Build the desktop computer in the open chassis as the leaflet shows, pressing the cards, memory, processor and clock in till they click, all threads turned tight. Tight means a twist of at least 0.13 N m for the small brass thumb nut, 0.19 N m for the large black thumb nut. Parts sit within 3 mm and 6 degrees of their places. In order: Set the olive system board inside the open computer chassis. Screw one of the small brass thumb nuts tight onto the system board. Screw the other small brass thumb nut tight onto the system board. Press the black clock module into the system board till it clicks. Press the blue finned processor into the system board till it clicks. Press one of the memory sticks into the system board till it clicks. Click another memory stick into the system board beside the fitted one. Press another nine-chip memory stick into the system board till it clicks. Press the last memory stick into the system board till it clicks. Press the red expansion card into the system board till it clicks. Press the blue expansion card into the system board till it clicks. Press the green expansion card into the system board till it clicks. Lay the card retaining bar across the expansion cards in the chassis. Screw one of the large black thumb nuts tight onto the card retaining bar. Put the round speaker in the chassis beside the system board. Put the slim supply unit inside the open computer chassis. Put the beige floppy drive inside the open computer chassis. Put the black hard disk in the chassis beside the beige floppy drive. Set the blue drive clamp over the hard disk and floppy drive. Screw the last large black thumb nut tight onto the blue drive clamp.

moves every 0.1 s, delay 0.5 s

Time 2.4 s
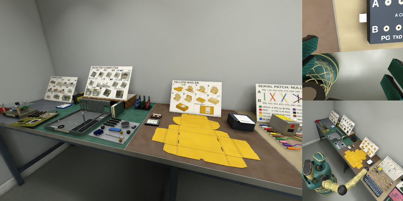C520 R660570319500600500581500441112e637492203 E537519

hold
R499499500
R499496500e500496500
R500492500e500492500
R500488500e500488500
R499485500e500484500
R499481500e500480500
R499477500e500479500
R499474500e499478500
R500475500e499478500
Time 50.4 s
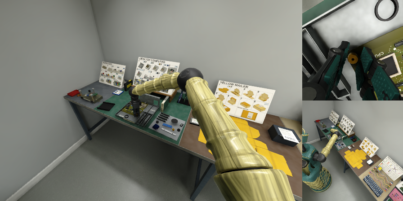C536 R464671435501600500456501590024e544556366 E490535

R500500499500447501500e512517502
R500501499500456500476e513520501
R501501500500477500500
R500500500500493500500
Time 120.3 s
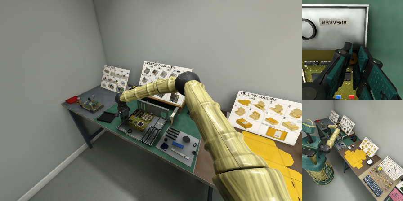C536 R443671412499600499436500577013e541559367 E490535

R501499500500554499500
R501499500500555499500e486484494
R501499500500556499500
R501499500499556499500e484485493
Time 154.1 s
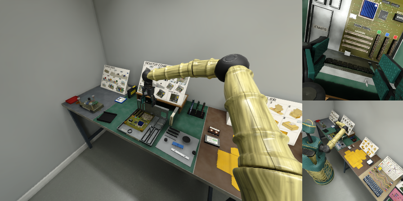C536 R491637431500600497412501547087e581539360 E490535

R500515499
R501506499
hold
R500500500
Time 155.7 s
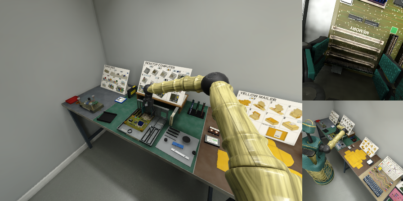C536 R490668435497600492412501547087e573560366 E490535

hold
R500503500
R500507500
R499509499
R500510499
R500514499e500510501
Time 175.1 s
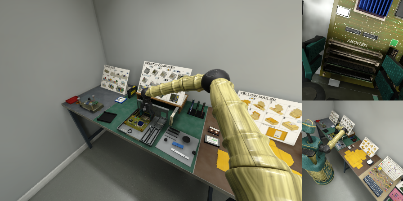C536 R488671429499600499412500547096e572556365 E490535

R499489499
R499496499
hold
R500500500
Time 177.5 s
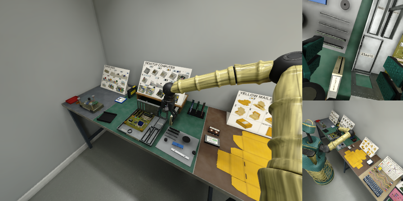C536 R529644395500600501414499550100e619533341 E490535

hold
hold
hold
hold
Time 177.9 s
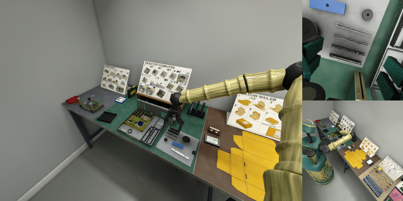C536 R538655387499600500414499552100e629537336 E490535

hold
R499499501
hold
R499500500
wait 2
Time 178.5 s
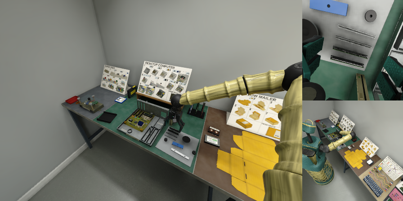C536 R539657387500600500414500552100e630538336 E490535

R500504499501500499500
R500509499502500498500e498503503
R500517499504500497500e495505506
R500523499506501496500e491504509
R499523499506501497500
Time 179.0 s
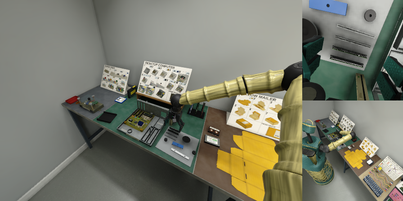C536 R539657387500600500414500552100e629538337 E490535

R499520499504500498500
R500516500502500499500
R501514501501500499500
R501512501
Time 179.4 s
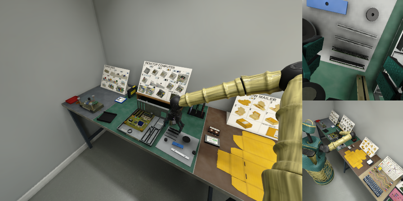C536 R539661387502600503414500552100e628539338 E490535

R500509500
R500504500
hold
hold
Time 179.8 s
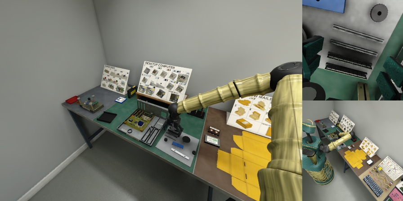C536 R539670386506599509415500552100e624541342 E490535

R499500500500500500483
hold
hold
hold
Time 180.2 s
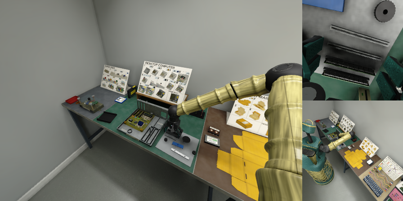C536 R539675387506599509415500552100e622543343 E490535

hold
R500499500500500500495
hold
hold
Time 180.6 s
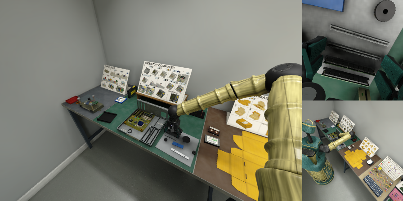C536 R539675387506599510415500552088e622543343 E490535

R499494499e503500498
R499488499
R500479500499500501500
R500470500498500501500e511488488
R499458499496500502500e514486484
R496449501495500503490e512484484
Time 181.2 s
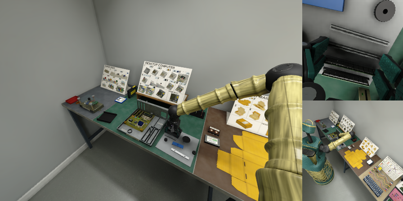C536 R539674387506599509415500552088e622543343 E490535

R485446510495499503500e500482492
R473451520495499502500e484484505
R459465530497499501500e467486518
R450479537499499501500e454493528
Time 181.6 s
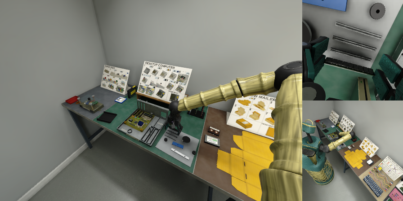C536 R539664387505600508415500552088e626540340 E490535

R447487539500498500500e448497530
R448490539e447500529
R447492540501498501500e447504527
R447496540501498501500e446508525
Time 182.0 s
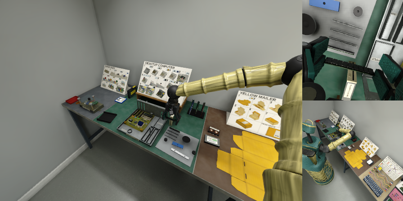C536 R531642393501600501414500551087e626532337 E490535

R449509538501498500500e446516525
R454523534e449522523
R469542523e463529519
R485553511e479532514
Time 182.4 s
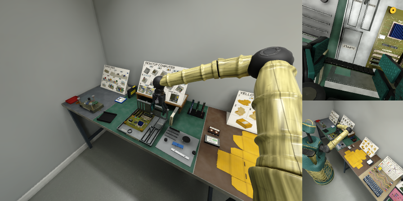C536 R508636409501600499413501549087e604531349 E490535

R496551504
R500542501
R501529500
R500517499
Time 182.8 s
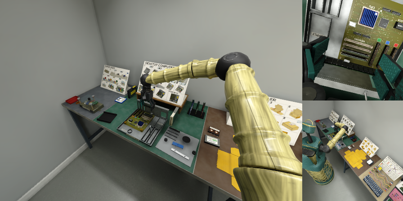C536 R488642424501600499412501547087e580537359 E490535

R500507499
R502502499
hold
hold
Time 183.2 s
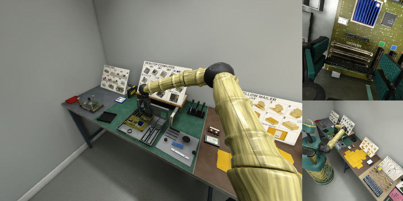C536 R485662426501600500412501547087e573548364 E490535

hold
hold
R499503500
R499506501499499501500
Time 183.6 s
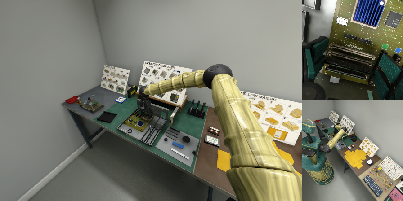C536 R486665426500600500412500547087e572550364 E490535

R500508500
R500508500
R500508500e501506501
R499509500e501507501
R499508500e500506501
R500510500
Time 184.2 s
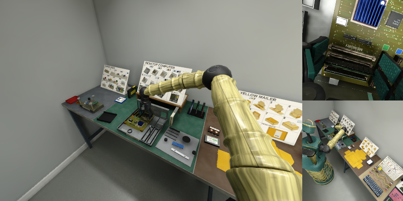C536 R486666426500600499412500547087e572551365 E490535

R500510500500500501500
hold
hold
hold
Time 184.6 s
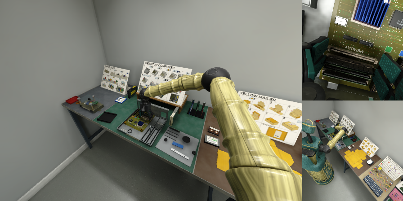C536 R486669426500600500412500547087e572554366 E490535

R500508500
R500511500
R500514500
R500517500
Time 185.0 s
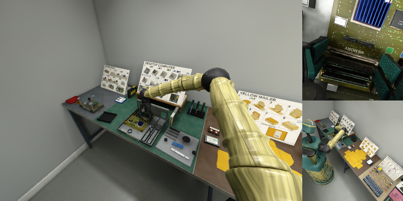C536 R486670426500600500412500547087e572555366 E490535

R500519500
R500517500
R500518500
R499518500
